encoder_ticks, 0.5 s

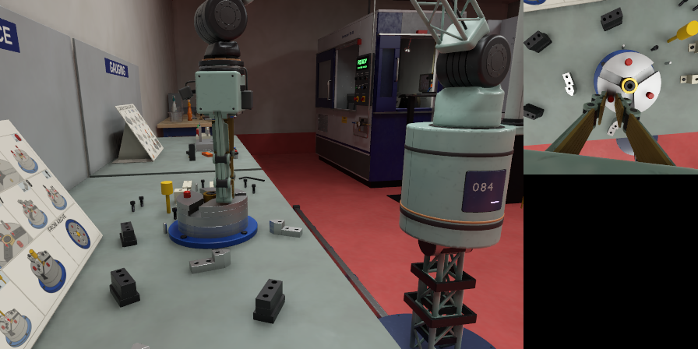R joints 74 43 107 0 30 30, 243 -722 111, 0 -1 -100, -97 23 0, 23. Torso joints 219. Camera 977 -755 307, -96 15 -22, 15 99 -1
2885,2536,3264,2046,2389,2387,23,219

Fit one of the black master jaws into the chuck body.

2887,2528,3250,2048,2416,2395,39,219
